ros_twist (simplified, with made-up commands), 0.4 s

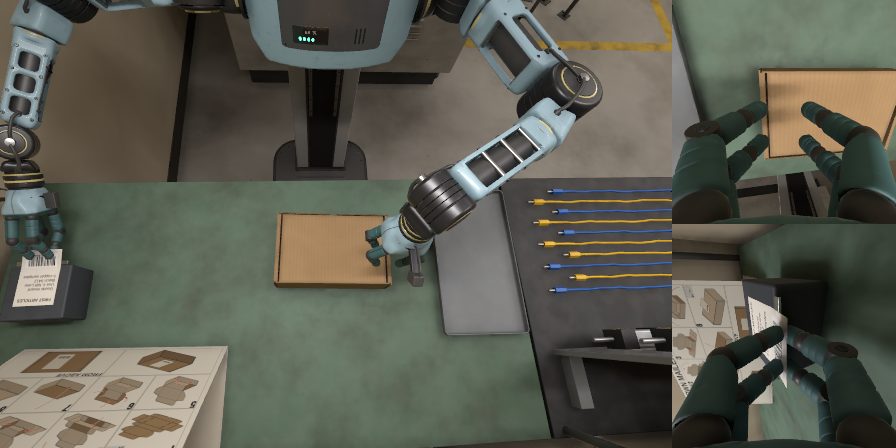R 482 -608 81, 85 2 -52, -52 -1 -85, 0, tips 19 -7 130, 19 4 131, -19 5 130, -19 -7 131. L 524 100 169, 8 -12 -99, -5 -99 12, 30, tips 19 23 131, 19 -23 131, -19 -23 131, -19 23 131. Base. Camera 667 -48 795, -31 7 -95, 4 100 6

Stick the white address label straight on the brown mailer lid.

right_twist: {linear: {x: 0.001, y: 0.000, z: 0.049}, angular: {x: 0.00, y: 0.00, z: 0.00}}
right_gripper: {position: 0.000}
right_thumb: {thumb_x: 0.000, thumb_y: 0.000, thumb_z: 0.000}
right_index: {index_x: 0.000, index_y: 0.000, index_z: 0.000}
right_middle: {middle_x: 0.000, middle_y: 0.000, middle_z: 0.000}
right_ring: {ring_x: 0.000, ring_y: 0.000, ring_z: 0.000}
left_twist: {linear: {x: 0.001, y: 0.000, z: 0.000}, angular: {x: 0.00, y: 0.00, z: 0.00}}
left_gripper: {position: 0.029}
left_thumb: {thumb_x: 0.000, thumb_y: 0.000, thumb_z: 0.000}
left_index: {index_x: 0.000, index_y: 0.000, index_z: 0.000}
left_middle: {middle_x: 0.000, middle_y: 0.000, middle_z: 0.000}
left_ring: {ring_x: 0.000, ring_y: 0.000, ring_z: 0.000}
cmd_vel: {linear: {x: 0.000, y: 0.000}, angular: {z: 0.000}}
